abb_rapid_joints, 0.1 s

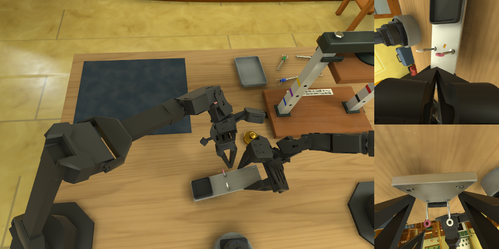R joints 62 8 121 53 32 -73, 186 -53 828, -16 60 -78, -99 -9 13, 60. L joints 56 37 69 44 87 -42, 214 -14 863, -66 -27 -70, 74 -10 -66, 0. Camera 19 139 1472, 47 -6 -88, -7 -100 3
T_ROB_R: MoveAbsJ [61.8,8.0,121.3,53.3,31.8,-72.9], vmax, fine, tool0;
T_ROB_R: g_MoveTo 59.6;
T_ROB_L: MoveAbsJ [56.0,37.4,68.9,44.4,86.9,-41.8], vmax, fine, tool0;
T_ROB_L: g_MoveTo 0.0;

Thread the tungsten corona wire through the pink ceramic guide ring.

T_ROB_R: g_MoveTo 54.6;
